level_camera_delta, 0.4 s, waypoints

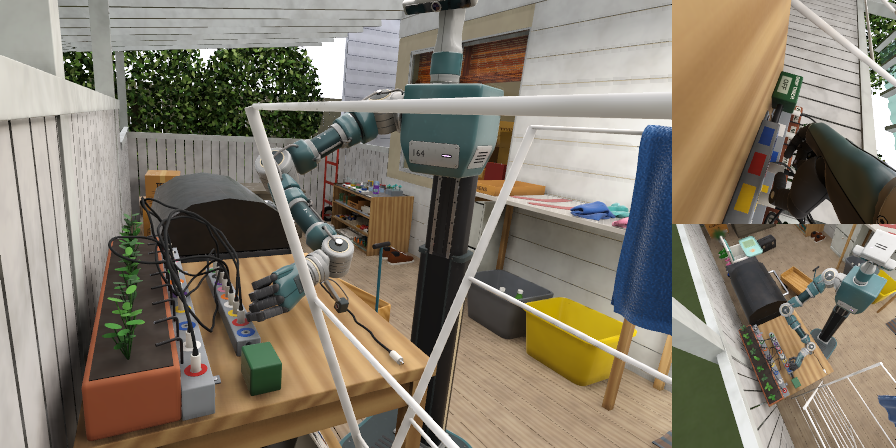R -150 367 719, -91 41 -7, 3 -9 -100, 12, tips 19 28 107, 18 66 108, 6 44 74, -10 40 66, -21 39 59. Base. Camera 421, 2 25 97, 100 -6 0

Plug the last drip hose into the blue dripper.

R567416486477524458498t499502499i500499500m500500500r500500500l501500500 B500500500
